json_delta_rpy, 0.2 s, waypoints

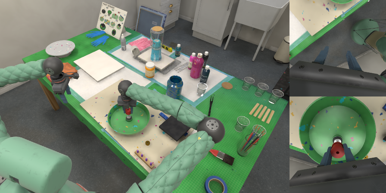R 671 3 128, 0 0 -100, 32 -95 0, 35. L 497 280 317, 0 -1 -100, -92 -39 0, 57. Base. Camera 8 -401 1061, 64 28 -72, 40 -92 0

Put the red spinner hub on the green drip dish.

{"right": {"position": {"x": 0.4, "y": 1.0, "z": -0.8}, "rotation": {"roll": 0.0, "pitch": 0.1, "yaw": 8.9}, "grip": 0.23}, "left": {"position": {"x": 0.3, "y": -0.1, "z": 0.0}, "rotation": {"roll": 0.1, "pitch": 0.0, "yaw": 0.0}}}
